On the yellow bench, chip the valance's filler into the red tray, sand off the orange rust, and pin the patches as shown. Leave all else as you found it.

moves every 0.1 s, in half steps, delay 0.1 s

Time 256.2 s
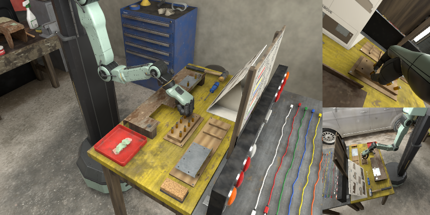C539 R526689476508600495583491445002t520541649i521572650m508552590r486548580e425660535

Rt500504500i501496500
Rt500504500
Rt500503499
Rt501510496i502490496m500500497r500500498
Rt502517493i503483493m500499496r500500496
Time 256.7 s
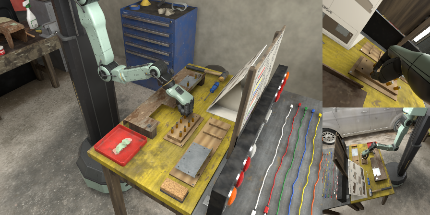C539 R526688476508600495583491445000t520544649i522570650m508552590r486548580e425660535

Rt502518493i503481492
Rt502518493i502482493m500500496r500500496
Rm500500496r500500497
Rm500500496r500500497
Rm500500496r500501497
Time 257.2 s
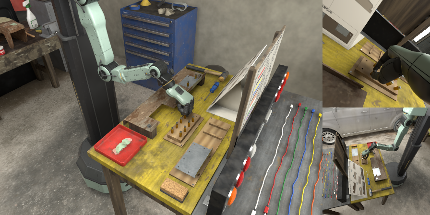C539 R526689476508600495583491445000t520546648i522568649m508552583r487548574e425660535

hold
R500490500t502517494m500500496r500501497
R500474500
R500452500m500501497r500501497
R500432500
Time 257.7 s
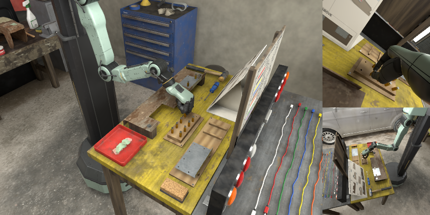C539 R526684476508600495583491445000t520546648i522568649m508552578r486550570e425660535

R502420508
R504414523m500501499r500502499
R507432552
R512466581
R513492599
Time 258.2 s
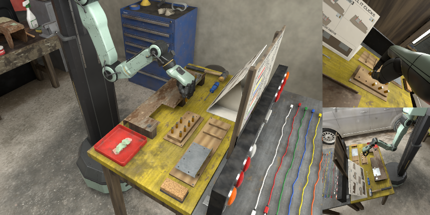C539 R527665484508600495583490445000t520546648i522568649m508554576r486552567e432659532

R514500605
R515500602
R515500602
R515500602
R513500603
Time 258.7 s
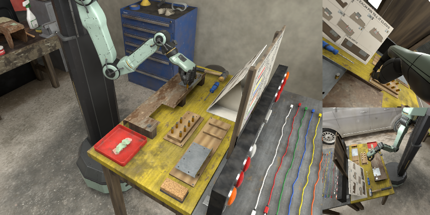C539 R532664513508600495583490444000t520546648i522568649m508554576r486552567e430659539

R515500602
R515500602
R514500600
R514502600
R515500602
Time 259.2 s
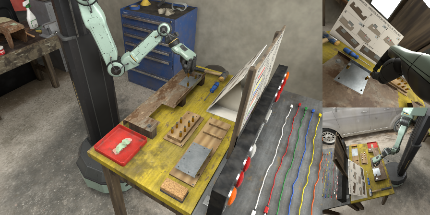C539 R536665542508600495583490444000t520546648i522568649m508554576r486552567e433659546

R514500600
R512514585
R507538556
R504548528
R501542506
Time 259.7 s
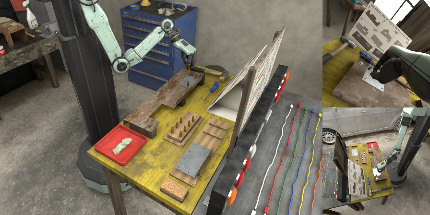C539 R539670564507600495583491445000t520546648i522568649m508554576r486552567e437657552

R499526498
R499512498
hold
hold
Rt503518494
hold
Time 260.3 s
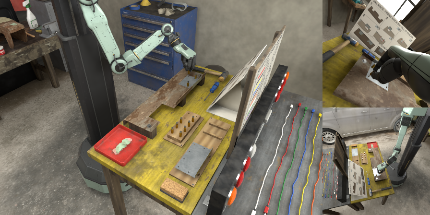C539 R539675564508600495583491445000t520546648i522568649m508554576r486552567e435658552

hold
R500500500501500502500
R500502500504500502500
R500504500
R500506500501500502500
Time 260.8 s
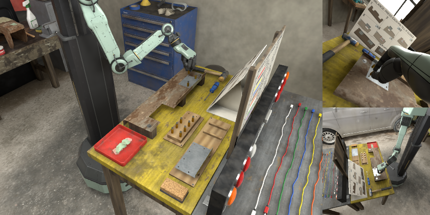C539 R539675564507600497583492445000t520546648i522568649m508554576r486552567e435658552

R500510500
R499512498
hold
R500502500
hold
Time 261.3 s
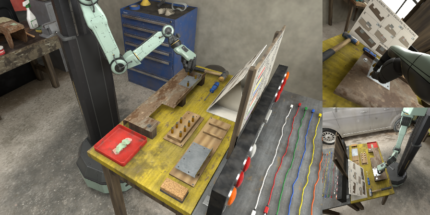C539 R539677564506600497583493445000t520546648i522568649m508554576r486552567e434658551

hold
R500510500
R500516500
R499520498
R499520498
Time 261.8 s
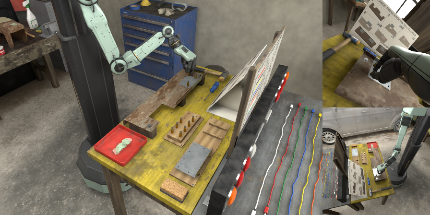C539 R539679564506600497583493445000t520546648i522568649m508554576r486552567e434658551

R500522500
R500522500
hold
R499516498
hold
